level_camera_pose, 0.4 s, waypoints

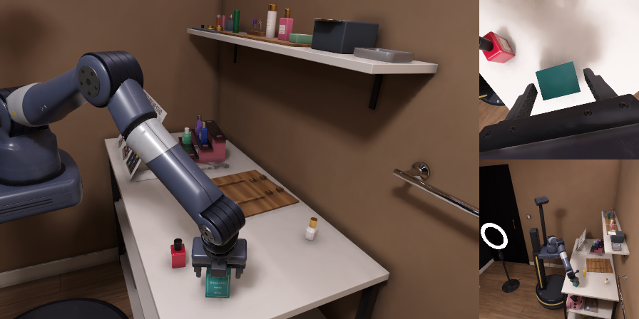R -13 541 593, -1 91 41, 100 0 2, 80. Base. Camera 605, 3 40 92, 100 -7 0
R497635398499591541600500502080 B500500500

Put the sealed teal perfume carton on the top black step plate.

R497639400500591541600500502080
